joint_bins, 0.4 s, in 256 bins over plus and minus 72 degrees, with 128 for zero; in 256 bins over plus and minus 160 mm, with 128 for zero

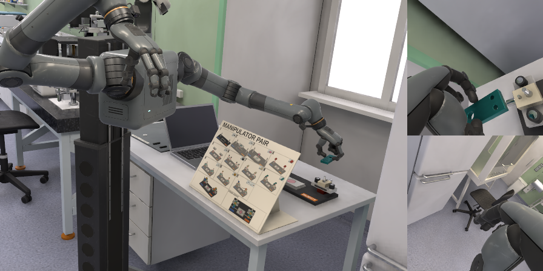R joints 109 142 -75 112 -73 88 -173, 338 -447 531, 0 0 -100, 98 -19 0, 96, tips 17 -13 122, 29 106 123, 6 107 125, -18 107 121. L joints 32 60 -34 79 51 -49 11, 683 446 141, 5 16 -99, -99 13 -3, 14, tips 17 -26 108, 26 -67 109, 6 -45 63, -14 -43 56. Torso joints 681. Base. Camera 818 -1221 715, -37 88 -31, 91 41 7

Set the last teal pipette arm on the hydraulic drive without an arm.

128 128 128 128 128 128 128 255 128 128 128 128 128 128 128 128 128 128 128 128 122 120 119 140 93 132 140 0 128 128 128 128 128 128 128 128 128 128 128 128 128 128 128 128
